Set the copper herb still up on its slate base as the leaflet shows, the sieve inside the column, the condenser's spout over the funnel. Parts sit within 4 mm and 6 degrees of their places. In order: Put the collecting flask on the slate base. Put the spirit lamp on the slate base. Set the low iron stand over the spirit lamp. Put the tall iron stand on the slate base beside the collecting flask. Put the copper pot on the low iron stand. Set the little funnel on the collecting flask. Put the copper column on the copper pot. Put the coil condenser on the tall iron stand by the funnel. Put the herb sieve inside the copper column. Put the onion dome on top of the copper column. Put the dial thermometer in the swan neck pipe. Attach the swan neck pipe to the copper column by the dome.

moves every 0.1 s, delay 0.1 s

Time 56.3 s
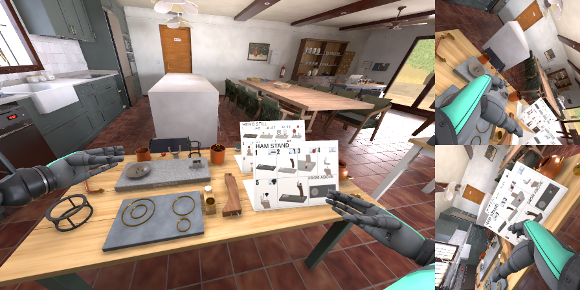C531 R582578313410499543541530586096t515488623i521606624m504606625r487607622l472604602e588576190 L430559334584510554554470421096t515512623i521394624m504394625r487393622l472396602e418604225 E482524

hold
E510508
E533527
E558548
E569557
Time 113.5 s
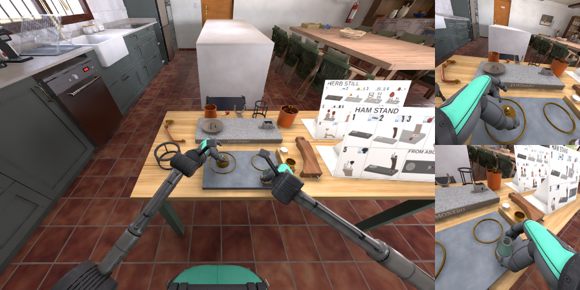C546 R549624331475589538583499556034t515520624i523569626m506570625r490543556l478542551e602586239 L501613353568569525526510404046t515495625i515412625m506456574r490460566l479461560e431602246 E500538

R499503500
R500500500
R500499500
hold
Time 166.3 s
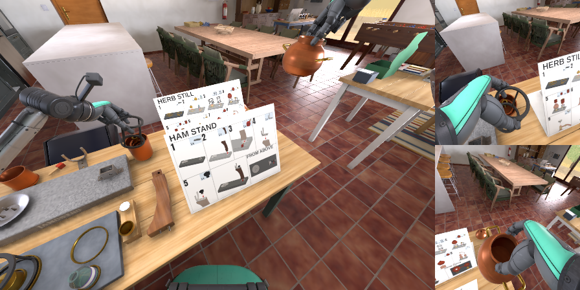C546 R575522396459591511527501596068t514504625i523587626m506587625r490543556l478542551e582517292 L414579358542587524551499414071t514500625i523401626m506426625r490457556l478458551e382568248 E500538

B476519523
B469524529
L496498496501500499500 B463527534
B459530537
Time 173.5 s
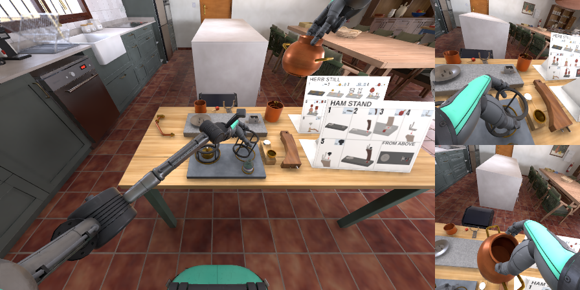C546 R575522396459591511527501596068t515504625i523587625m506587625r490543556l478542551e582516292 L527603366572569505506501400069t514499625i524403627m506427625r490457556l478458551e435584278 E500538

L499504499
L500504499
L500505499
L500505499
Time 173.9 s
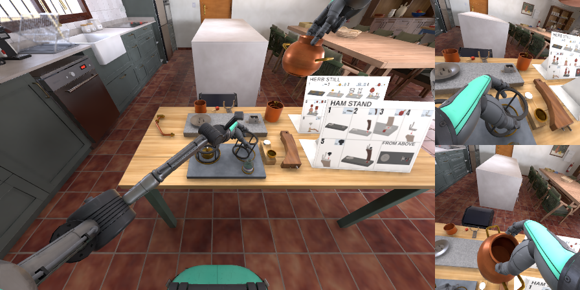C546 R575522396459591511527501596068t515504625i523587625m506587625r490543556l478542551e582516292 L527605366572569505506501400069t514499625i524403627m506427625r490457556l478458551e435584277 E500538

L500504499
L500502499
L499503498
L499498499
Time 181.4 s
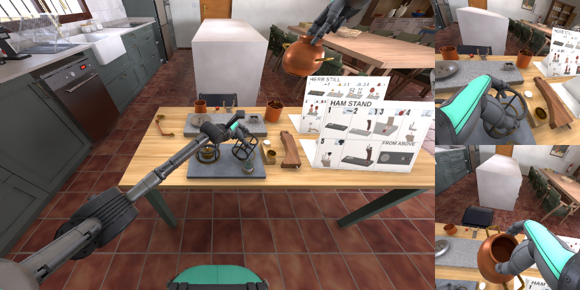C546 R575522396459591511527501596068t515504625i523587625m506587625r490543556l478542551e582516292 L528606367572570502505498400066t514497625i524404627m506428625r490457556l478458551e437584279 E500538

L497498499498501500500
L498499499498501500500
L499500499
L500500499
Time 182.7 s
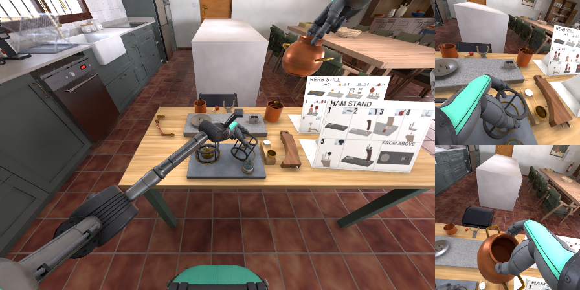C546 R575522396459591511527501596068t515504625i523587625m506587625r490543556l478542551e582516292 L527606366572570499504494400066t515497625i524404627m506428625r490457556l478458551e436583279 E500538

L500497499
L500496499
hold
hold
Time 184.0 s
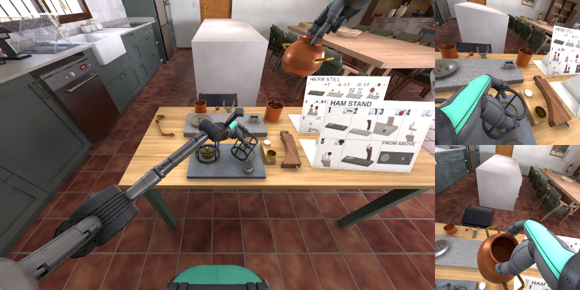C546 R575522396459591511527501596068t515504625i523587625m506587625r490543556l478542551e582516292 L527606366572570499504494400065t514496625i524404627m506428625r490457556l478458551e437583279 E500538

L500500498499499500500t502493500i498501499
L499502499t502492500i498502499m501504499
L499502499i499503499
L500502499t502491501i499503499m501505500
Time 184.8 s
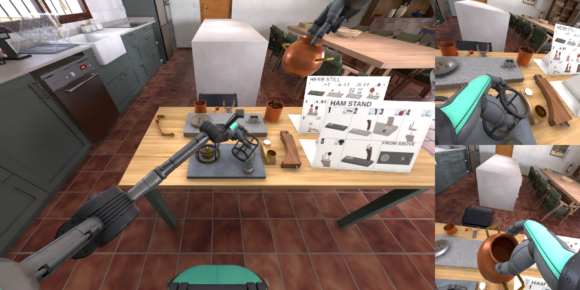C546 R575522396459591511527501596068t515504625i523587625m506587625r490543556l478542551e582516292 L528607366572570499505493400051t516487625i523408626m507434625r490457556l478458551e437583279 E500538

L500496500t500491498i500511499m500506499
Lt500491499i500511499m500505500
Lm500505500
Lm500505499
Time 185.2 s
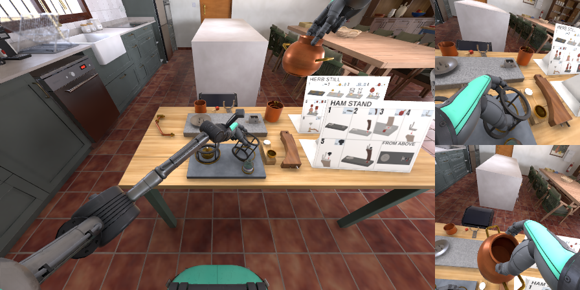C546 R575522396459591511527501596068t514504624i523587625m506587625r490543556l478542551e582516292 L528607366572570499505493400045t515485624i522413625m507437625r490457556l478458551e437583279 E500538

L499498499m500506498
L499498499
L499496499
L499494499
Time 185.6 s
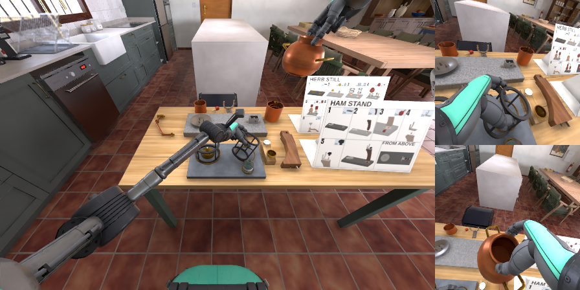C546 R575522396459591511527501596068t514504624i523587625m506587625r490543556l478542551e582516292 L528607366572570499505493400045t514485624i522413625m507437625r490457556l478458551e437583279 E500538

hold
hold
hold
hold
L500499501499501500500
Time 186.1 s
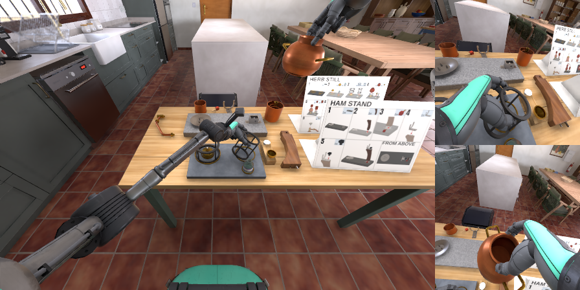C546 R575522396459591511527501596068t514504624i523587625m506587625r490543556l478542551e582516292 L527606366572570499505493400045t514485624i522414625m507437625r490457556l478458551e437583279 E500538

L500499502
L500500501
L500502499
Rt504535496 L500502499
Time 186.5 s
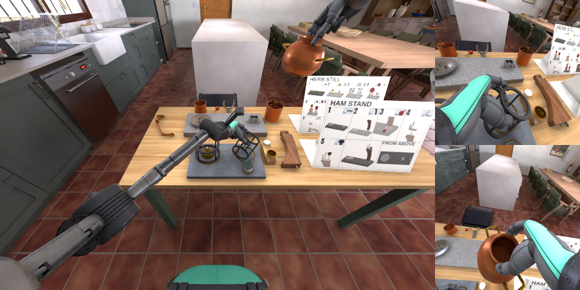C546 R575522396459591511527501596068t514504624i523587625m506587625r490543556l478542551e582516292 L528606367572570497504492400045t514485624i522414625m507437625r490457556l478458551e438582280 E500538

L500502499
L499502499
L499502499
L499502499
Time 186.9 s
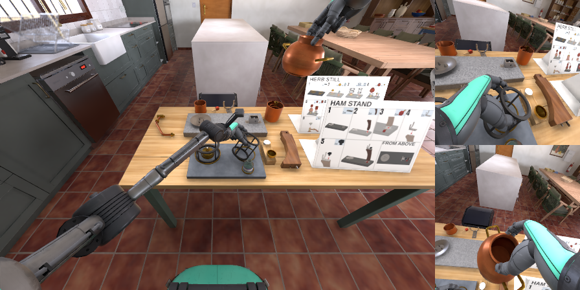C546 R575522396459591511527501596068t515504625i523587625m506587625r490543556l478542551e582516292 L528608367572570497504492400045t514485624i522414625m507437625r490457556l478458551e438583279 E500538

L500502499i501506500m499506498
L500498499
hold
L500498500
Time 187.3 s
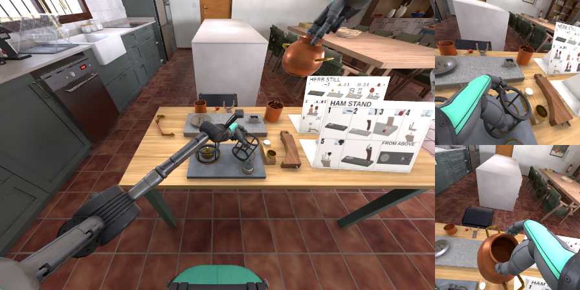C546 R575522396459591511527501596068t515504625i523587625m506587625r490543556l478542551e582517293 L528608367572570497504492400044t515485624i523414625m507438625r490457556l478458551e438583279 E500538

hold
hold
hold
L500499499t500493499i501505500
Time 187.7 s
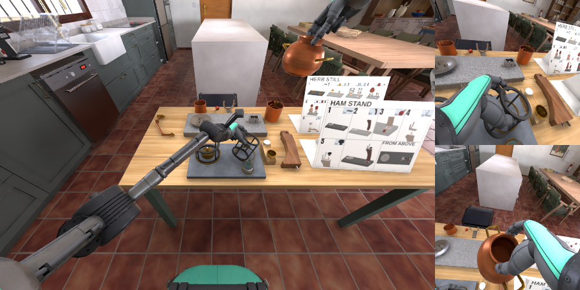C546 R575522396459591511527501596068t515504625i523587625m506587625r490543556l478542551e582516292 L528608367572570497504492400044t515485624i523414625m507438625r490457556l478458551e438583279 E500538

Lt500497500i501502500m500502499
Lt500501500i500499500m500499500
hold
Lt501501500i500498500m500498500
Lt501502500i500498500m500498500
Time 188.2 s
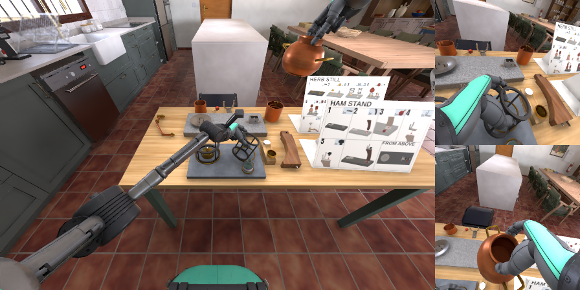C546 R575522396459591511527501596068t515504625i523587625m506587625r490543556l478542551e582516292 L528608367572570497504492400048t514487624i523413625m507436625r490457556l478458551e438583279 E500538

Lt501504500i500495500m500495500r500500501
Lt501511500i501490500m500483500r500501502l500501501
Lt501518500i501486500m500474500r500502506l500502503
Lt501523498i501488499m499472500r500501504l500502505
Lt501523495m499475500r500501506l501501503
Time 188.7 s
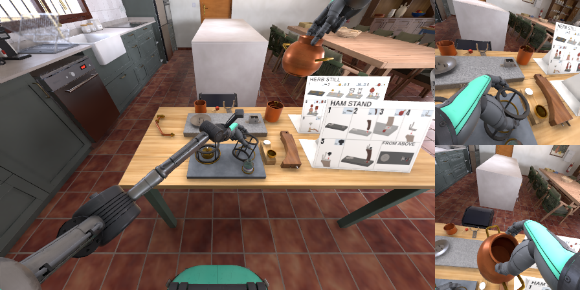C546 R575522396459591511527501596068t515504625i523587625m506587625r490543556l478542551e582516292 L528608367572570497504492400072t515498624i523402625m507419625r490459558l478459552e438583279 E500538

Li500497500m500484500r500501505l501502503
Lt500503500i500498500r500501506l501502503
Lt500495502r500500503
Lt500493503m500499500r500500502
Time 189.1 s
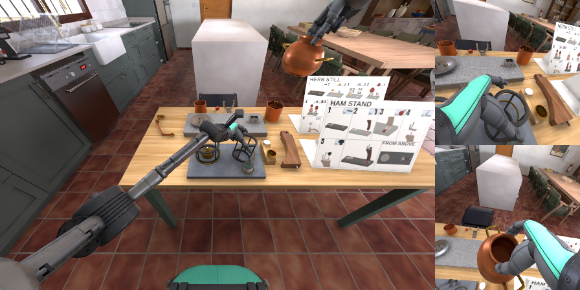C546 R575522396459591511527501596068t515504625i523587625m506587625r490543556l478542551e582516292 L528608367572570497504492400096t516519620i524394624m507395626r490460565l479461557e438583279 E500538

Lt500495502l500499501
Lt499496502
Lt499496501l500499501
hold
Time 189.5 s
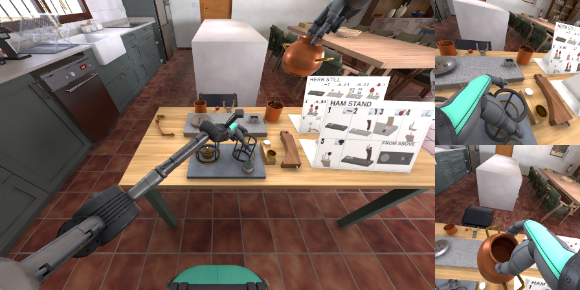C546 R575522396459591511527501596068t515504625i523587625m506587625r490543556l478542551e582516292 L528608367572570497504492400096t515514623i524394624m507394626r490460567l478461558e438583279 E500538

Lr500500499
Lt500498501
hold
hold
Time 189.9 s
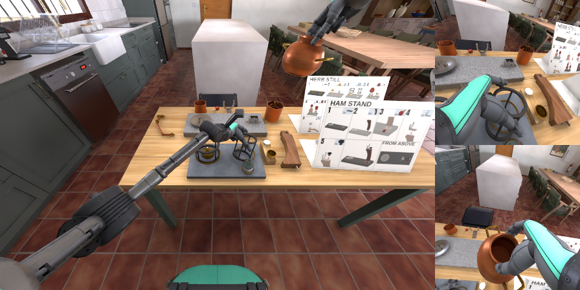C546 R575522396459591511527501596068t515504625i523587625m506587625r490543556l478542551e582516292 L528608367572570497504492400096t515511623i524394624m507394626r490460566l478461559e438583279 E500538

L498497498501499505500
L496495496501497509500
L496494495502496510500t500501500
L496496495502497510500
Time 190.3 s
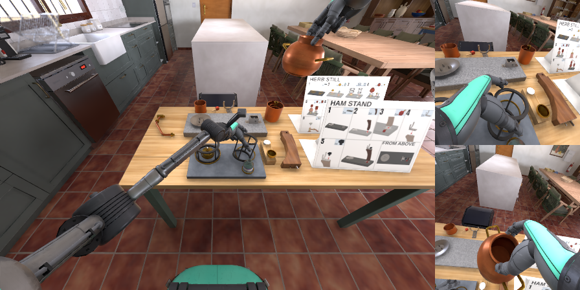C546 R575522396459591511527501596068t515504625i523587625m506587625r490543556l478542551e582516292 L527607366567574499507493400096t515510624i524394624m507394626r490460566l478461559e438583280 E500538

L497495495502497510500t500501500
L497494495501496510500t500501500
L497492495501496511500
L498488495501497511500
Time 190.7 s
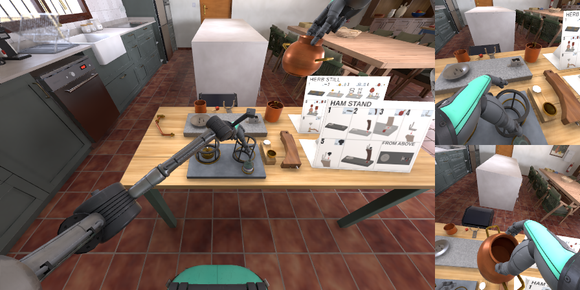C546 R575522396459591511527501596068t515504625i523587625m506587625r490543556l478542551e582516292 L525606364555583505513497401096t515512623i524394624m507394626r490460566l478461559e439582281 E500538

L499484495500497509500
L501481496499497508500
L502481497499497507500
L501483497499498506500
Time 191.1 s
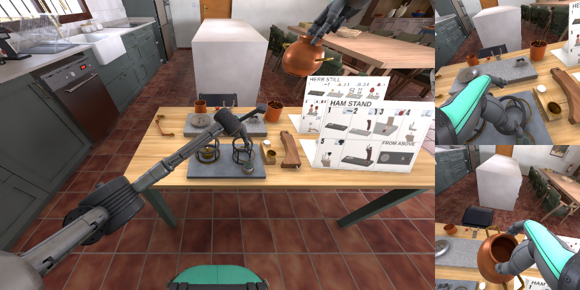C546 R575522396459591511527501596068t515504625i523587625m506587625r490543556l478542551e582516292 L524600363543590507518499402096t515513623i524394624m507394626r490460566l478461559e442578284 E500538

L500490498499499504500
hold
hold
hold
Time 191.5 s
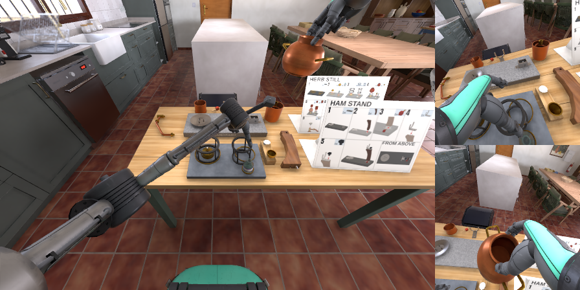C546 R575522396459591511527501596068t515504625i523587625m506587625r490543556l478542551e582516292 L524596362538592506520499402096t515513623i524394624m507394626r490460566l478461559e444575286 E500538

Li498500500m499507500
Li496500500m498530495
Li493500500m499554475
Li493500499m500552458
Li497500500m500531458
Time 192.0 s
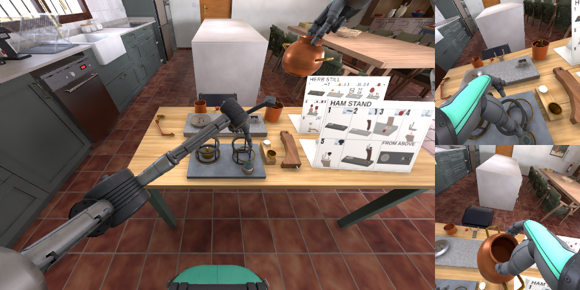C546 R575522396459591511527501596068t515504625i523587625m506587625r490543556l478542551e582516292 L524596362538592506520499402081t515512623i519395624m506438612r490460566l478461559e444575286 E500538

Li497499500m500510473
Lm501503492
Lm501500495
L499500498e497499501
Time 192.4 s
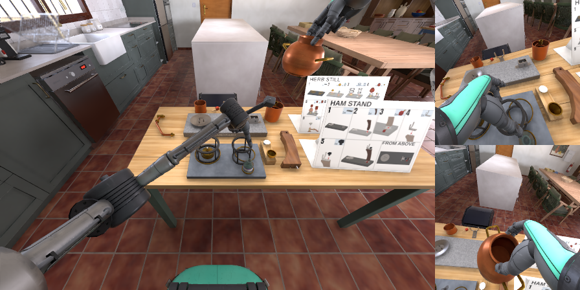C546 R575522396459591511527501596068t515504625i523587625m506587625r490543556l478542551e582516292 L524596362538592506520499402071t515512623i515395624m506457577r490460566l478461559e444575286 E500538

L496506493502499499500e491505496
L494511488504497497500e486513490
L494516486505497497500
L495518489505497497500
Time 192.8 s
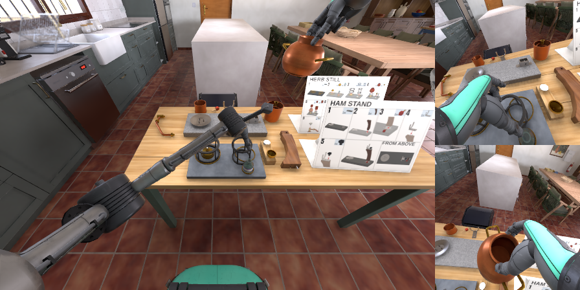C546 R575522396459591511527501596068t515504625i523587625m506587625r490543556l478542551e582516292 L522599359540591511523502403071t515512623i515396624m507456574r490460566l478461559e441578284 E500538

L497516494504498498500
L500513497503498499500
hold
L500502500
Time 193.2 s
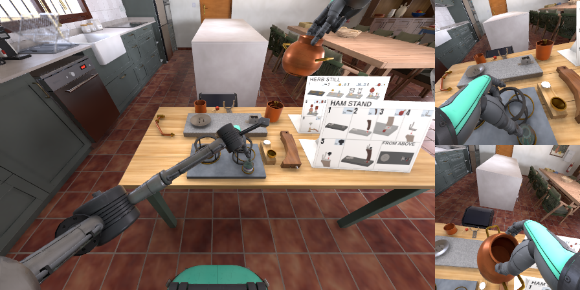C546 R575522396459591511527501596068t515504625i523587625m506587625r490543556l478542551e582516292 L522606357541590517526507404071t515512623i515396624m507456574r490460566l478461559e438583279 E500538

hold
hold
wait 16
Lt500491501i500504501
Li500505501
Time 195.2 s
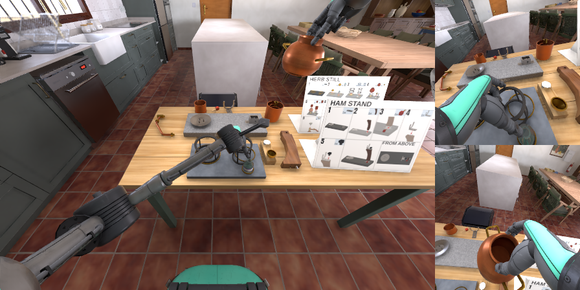C546 R575522396459591511527501596068t515504625i523587625m506587625r490543556l478542551e582516292 L522606358541590517526507404071t515512623i515396624m507456574r490460566l478461559e438583279 E500538

Lt500492501i500505501
Lt500494500i500497499
hold
Lt500495501i500501500
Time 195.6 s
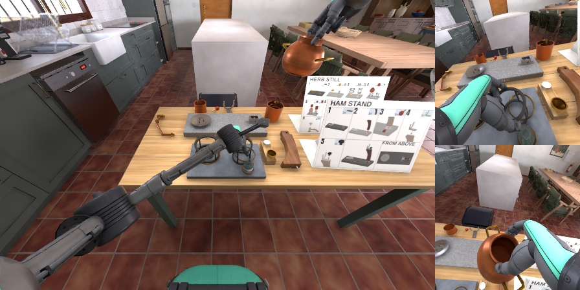C546 R575522396459591511527501596068t515504625i523587625m506587625r490543556l478542551e582516292 L522606358541590518526507404059t515502624i515401626m507456574r490460566l478461559e438583279 E500538

Lt500493501i500508502m500500497r500499498l501500498
Lt500490501i500512502r500500497
Li500510502m500500497r500500497l501499497
Lt500489501i500510502m500500497r500500497
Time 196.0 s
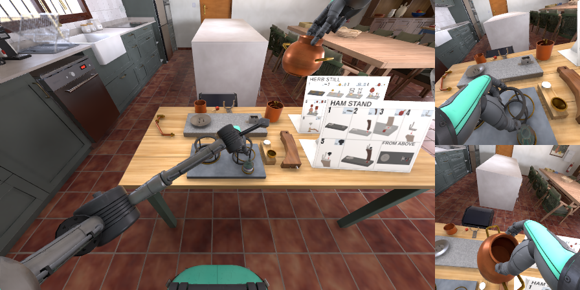C546 R575522396459591511527501596068t515504625i523587625m506587625r490543556l478542551e582516292 L522606358541590518526507404055t516500624i516403626m507456571r490460564l479461557e438583279 E500538

Lm500500497r500500497l501500498
Lm500500497r500500497l500500498
Lm500500497r500500497l500500498
L500498500500501500500
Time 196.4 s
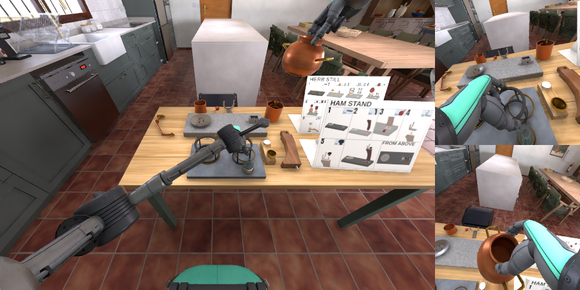C546 R575522396459591511527501596068t515504625i523587625m506587625r490543556l478542551e582516292 L522606358541590518526507404055t516500625i516403626m507456568r490460561l479460554e438583279 E500538

L503493503499503501500t499490501i499509502m500500497r500499497l500499498
L506490507498505502500i500510502m500500497l500499498
L508492510497508503500
L510496510497510503500
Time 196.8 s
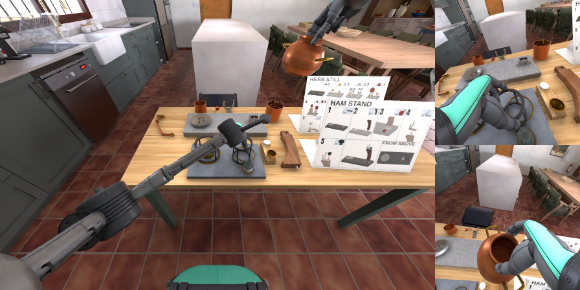C546 R575522396459591511527501596068t515504625i523587625m506587625r490543556l478542551e582516292 L523604360540591513521505402053t514498625i515405627m507456564r490459558l479459552e439581281 E500538

L510499511496510504500t502491500m500499499r500499499l500499499
L509500512496510504500t501494500
L510500512497510504500t501496500
L508500509498508503500t500496499i500502499r499499499
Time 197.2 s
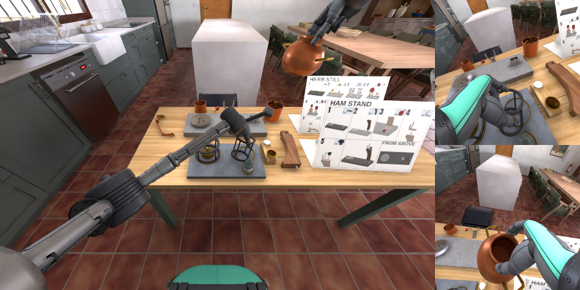C546 R575522396459591511527501596068t515504625i523587625m506587625r490543556l478542551e582516292 L527604364536593502505500400041t516490625i516413628m507455563r490458557l478458551e444575286 E500538

L504500504
Lt500496500i500502499r499499499
L499499499500500500500t500494499i500504498
Lt500493499i500505498
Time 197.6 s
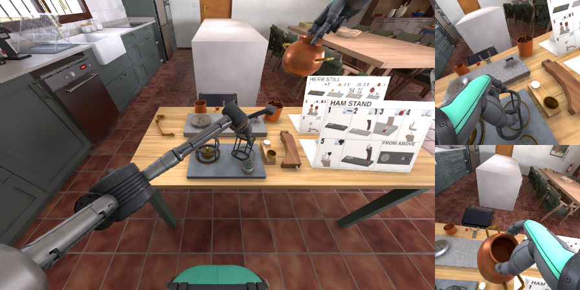C546 R575522396459591511527501596068t515504625i523587625m506587625r490543556l478542551e582516292 L529604366534594499500499400036t516486625i516416627m507455563r490458556l478458551e447572288 E500538

Lt500493499i500506499r500499500
Lt500488498i500510498
Lt500489499i500510499
Lt500489498i500510498
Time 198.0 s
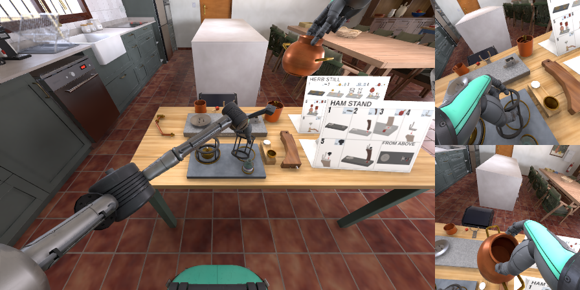C546 R575522396459591511527501596068t515504625i523587625m506587625r490543556l478542551e582516292 L529604366534594499500499400020t516475623i516426625m507455563r490457556l478458551e447572288 E500538

Lt500492499i500507499
Lt500493499i501506499
Lt500494499i501505499
Lt500495499i500504499
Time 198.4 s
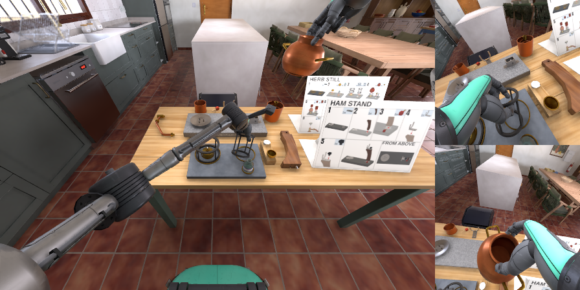C546 R575522396459591511527501596068t515504625i523587625m506587625r490543556l478542551e582516292 L529604366534594499500499400006t516466622i516435624m507455563r490457556l478458551e447572288 E500538

L500499499t500496500i500504500
Lt500497500i500503500
Lt500497500i500503500
Lt500496499i500503499
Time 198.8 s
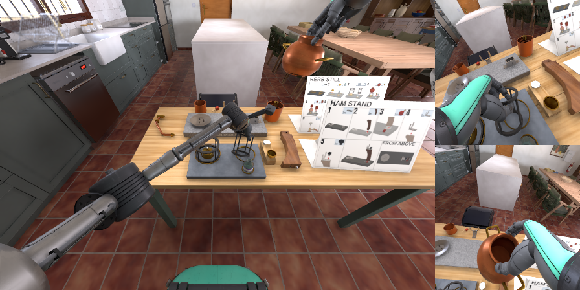C546 R575522396459591511527501596068t515504625i523587625m506587625r490543556l478542551e582516292 L529604366534594499500499400000t516461622i516440623m507455563r490457556l478458551e447572288 E500538

Li500503499
Lt500497500i500503500
Lt500498500i500502500
Lt500498500i500502500
Lt500497500i500503500
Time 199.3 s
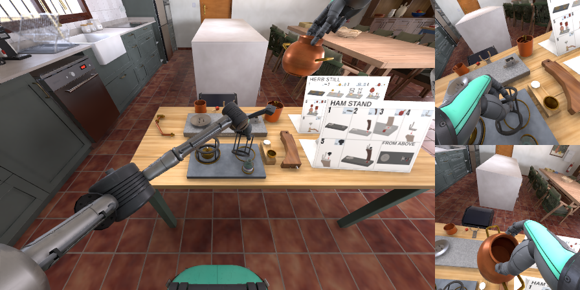C546 R575522396459591511527501596068t515504625i523587625m506587625r490543556l478542551e582516292 L529604366534594499500499400000t516458621i516443623m507455563r490457556l478458551e447572288 E500538

hold
Lt500497499
Lt499506503i499495502m500501508r500503507l501503506
Lt499503503i500499502m499501511r500503510l501503509
Lt499502502
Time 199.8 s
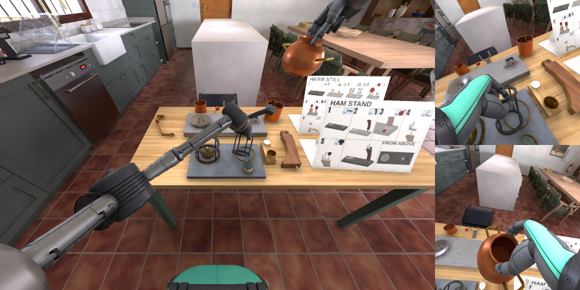C546 R575522396459591511527501596068t515504625i523587625m506587625r490543556l478542551e582516292 L529604366534594499500499400000t516457622i516443624m507456564r490458557l478459552e447572288 E500538

Lt499496500i500504500
Lt500499500i500505500m500500502
Li500505500
Li500505500
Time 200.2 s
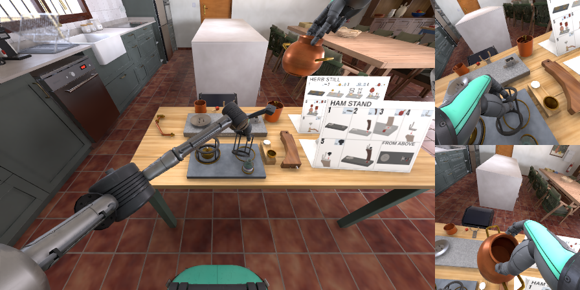C546 R575522396459591511527501596068t515504625i523587625m506587625r490543556l478542551e582516292 L529604366534594499500499400000t515459625i516444626m506456573r490460566l479461560e447572288 E500538

Lt500496499i500503499
Lt501491497i501506497m500500498r500500498l500500498
Lt501493498i501503498m500500497r500500497
L499498502t501488496i501506497l501500497
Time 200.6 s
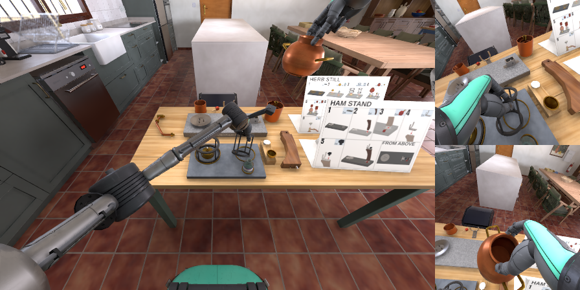C546 R575522396459591511527501596068t515504625i523587625m506587625r490543556l478542551e582516292 L529604366534594499500498400000t515460625i517448626m506456574r490460566l479461560e447572288 E500538

L499495507t501486495i501506496m500500497r500500497l501499497
L498494510i501507496m500500497r500500497
L498493510t501491497i501504497m500500497l501500498
L498494510t501491498i501508498m500500497r500500497l500500498
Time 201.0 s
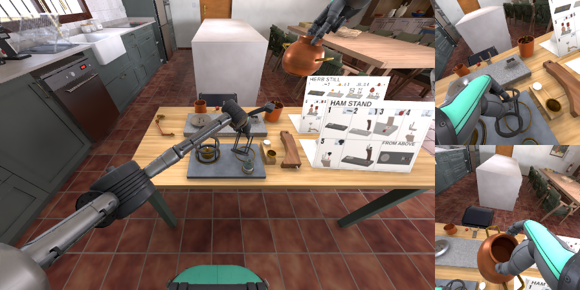C546 R575522396459591511527501596068t515504625i523587625m506587625r490543556l478542551e582516292 L529603369534594498500498400000t515457624i516447625m506456570r490460562l479460556e448571288 E500538

L498495511i501509498m500500497l500500498
L497496511t502489497i502511497m500500497r500499497l500500498
L497496511t502487496i502513495m500500497l500499498e501490505
L497497510t502485494i503515494r500499498e501488506
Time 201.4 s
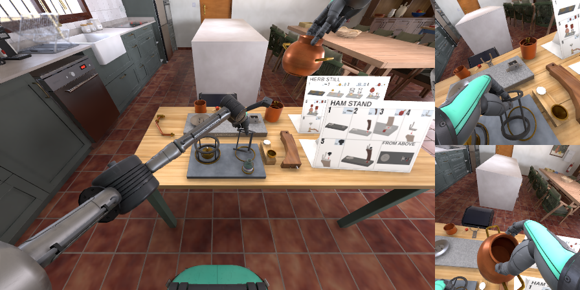C546 R575522396459591511527501596068t515504625i523587625m506587625r490543556l478542551e582516292 L528601373534594498500498400000t514457625i516446626m506456566r490460559l479460553e450568290 E500538

L497497510t503483493i503516493m500499498r500499498e501488506
L498497507t503482493i503517493r500499499l500499499
Lr500499499
Lt503483493i503517492r500498499
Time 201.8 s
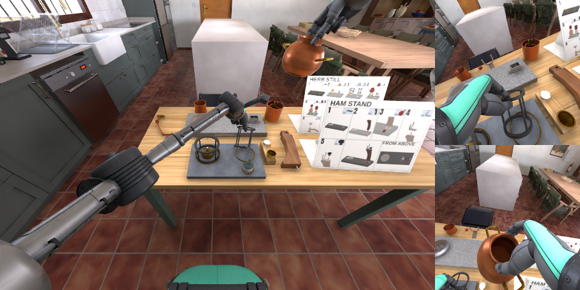C546 R575522396459591511527501596068t515504625i523587625m506587625r490543556l478542551e582517292 L527601378534594498500498400000t514456624i517447626m506455563r490458557l478459552e451564292 E500538

hold
hold
L501498499500497500500i503517493
L504499500500492500500e504493503
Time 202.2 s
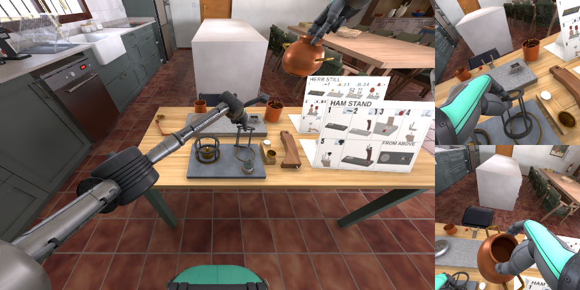C546 R575522396459591511527501596068t515504625i523587625m506587625r490543556l478542551e582516292 L527601378534594498500498400000t513456624i516447625m506455563r490457556l478459551e451564292 E500538

L506499500501489500500e506489505
L505499501501488500500e507488504
L503500500500492500500e506490503
L501502499
